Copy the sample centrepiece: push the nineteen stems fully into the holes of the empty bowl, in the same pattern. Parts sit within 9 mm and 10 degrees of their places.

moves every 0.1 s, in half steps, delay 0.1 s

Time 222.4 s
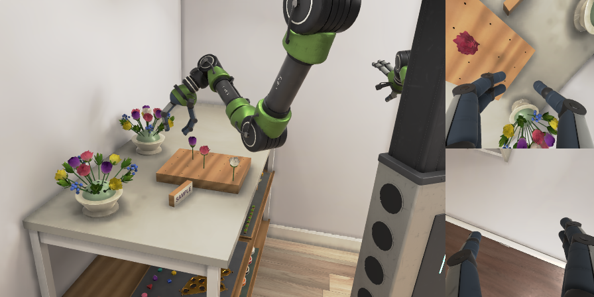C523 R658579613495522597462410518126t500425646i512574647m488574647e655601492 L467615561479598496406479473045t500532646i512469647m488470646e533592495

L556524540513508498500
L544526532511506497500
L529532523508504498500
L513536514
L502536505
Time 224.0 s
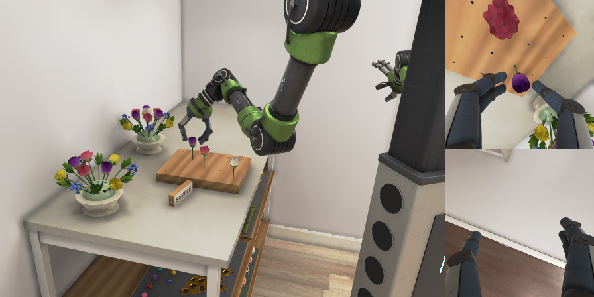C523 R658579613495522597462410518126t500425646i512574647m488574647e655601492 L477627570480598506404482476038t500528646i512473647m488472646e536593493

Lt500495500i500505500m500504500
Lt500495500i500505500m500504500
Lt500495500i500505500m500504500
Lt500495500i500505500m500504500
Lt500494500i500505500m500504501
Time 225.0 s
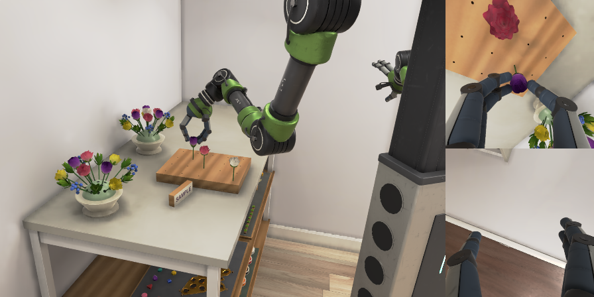C523 R658579613495522597462410518126t500425646i512574647m488574647e655601492 L477627570480598506404482476023t500520646i512479647m488481647e536593493

L500488496m500504499
L499470497t500494498
L499450497
L501434498
L495426493500498500500
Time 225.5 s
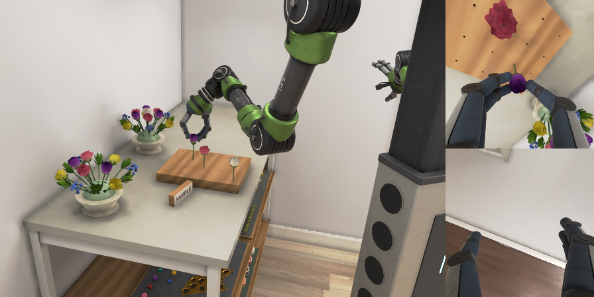C523 R658579613495522597462410518126t500425646i512574647m488574647e655601492 L477621570480598506404482476021t500518646i512479647m488480647e536593494

L486422483497498501500
L464422466494496503500
L443426446488492505500
L424436428485490506500
L415444418484490507500
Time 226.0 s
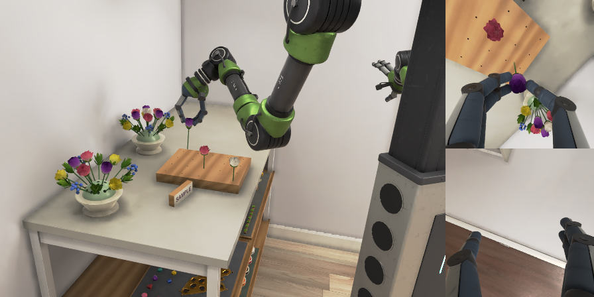C523 R658579613495522597462410518126t500425646i512574647m488574647e655601492 L470605564479598501406480474021t500518646i512479647m488480647e531591497

L410454411482488508500
L406462409482488508500
L405468408482488508500
L405474408482488508500
L403480407481488510500i500507498m500505498
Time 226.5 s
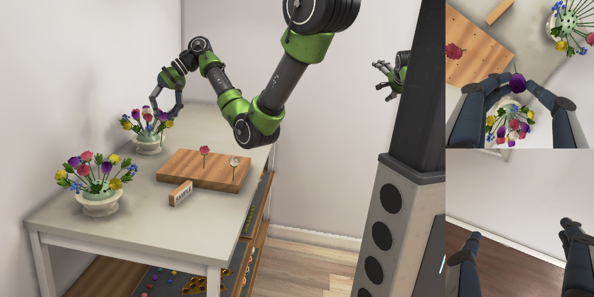C523 R658579613495522597461410518126t500425646i512574647m488574647e655601492 L449596544474596487409471469021t500518646i512479647m488480647e523589495

L403486407481488510500
L405492408481488510500t500494498
L406498409482488508500
L414506416482490508500t500493497i500507498m500506498
L424518426484490507500
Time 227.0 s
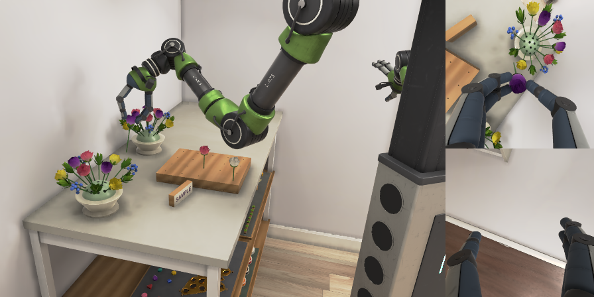C523 R658579613495522597461410518126t500425646i512574647m488574647e655601492 L428594524470591470414461466021t500518646i512480647m488481646e515587492

L443530443487492507500t500493498
L460540457
L478542474496498503500t500494498m500505499
L492538486t500495499i500506499m500504500
L498526495499500502500m500504499
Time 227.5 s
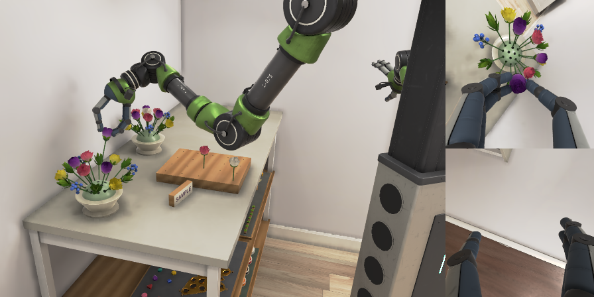C523 R658579613495522597461410518126t500425646i512574647m488574647e655601492 L417602513469587463417456465021t500518645i512480647m488481646e513588489

L501514498
hold
hold
hold
hold
hold
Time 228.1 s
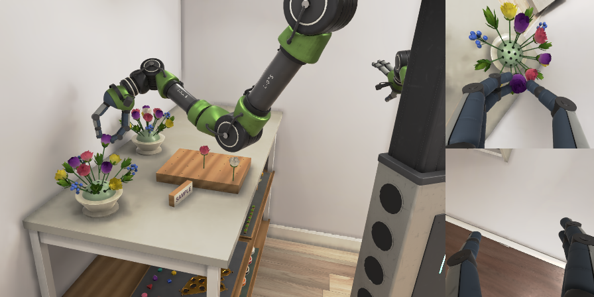C523 R658579613495522597461410518126t500425646i512574647m488574647e655601492 L416604513469587462417455466021t500519646i512480647m488481647e513588488

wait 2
L509500496
L516504493
L517510491
L511514488
L506516490
L503514490
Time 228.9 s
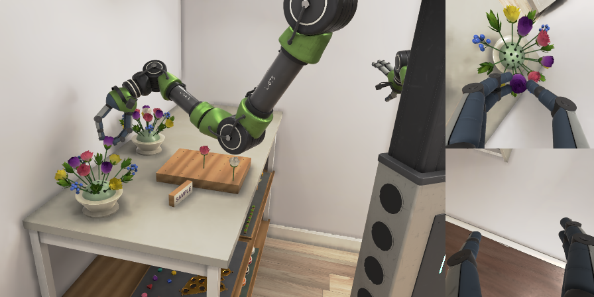C523 R658579613495522597461410518126t500425646i512574647m488574647e655601492 L418606512469587462417455466021t500519646i512480647m488481646e515590487

L499514493
L499514493
L499516490
L500518488
L501522487
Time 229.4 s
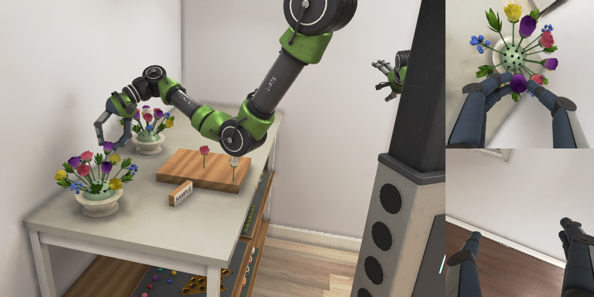C523 R658579613495522597461410518126t500425646i512574647m488574647e655601492 L418610511469587462417455466021t500519646i512480647m488481647e516590486

L500522488
L500516491
L500506496500500500500
hold
hold
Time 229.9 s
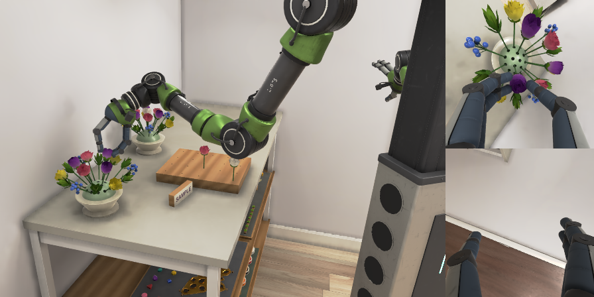C523 R658579613495522597461410518126t500425646i512574647m488574647e655601492 L418614509469587462417455465021t500519646i512480647m488481646e517591484

hold
hold
hold
hold
hold
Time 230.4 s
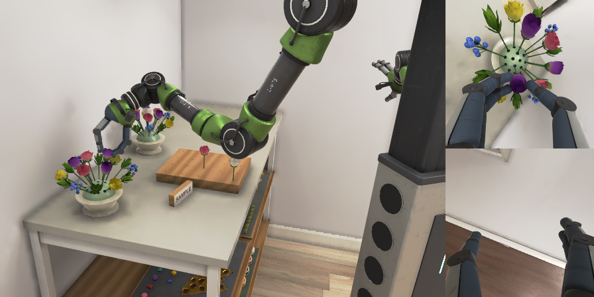C523 R658579613495522597461410518126t500425646i512574647m488574647e655601492 L418614509469587462417455465021t500519646i512480647m488481646e517591484

hold
hold
hold
hold
hold
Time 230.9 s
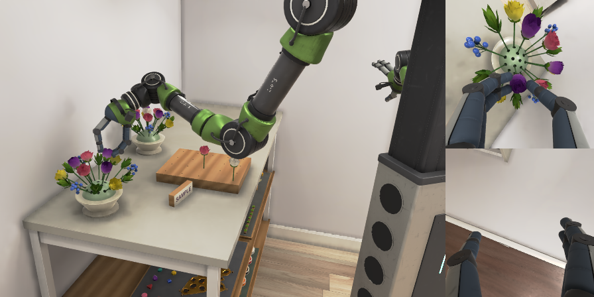C523 R658579613495522597461410518126t500425646i512574647m488574647e655601492 L418614509469587462417455465021t500519646i512480647m488481646e517591484

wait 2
Lt500497499i500503499m500502500
Lt500501500i500501500m500501500
Lt500502500i500498500m500498500
Lt500503500i500497500m500497500
Lt500503500i500496500m500496500
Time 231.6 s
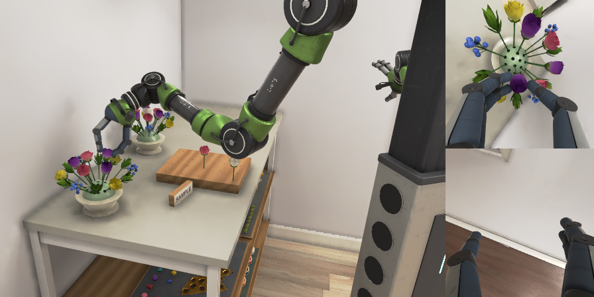C523 R658579613495522597461410518126t500425646i512574647m488574647e655601492 L418614509469587462417455465025t500521646i512478647m488479647e517591484

Lt500508500i500493500m500492500
Lt500511500i500491500m500491500
Lt500509499i500493499
hold
hold
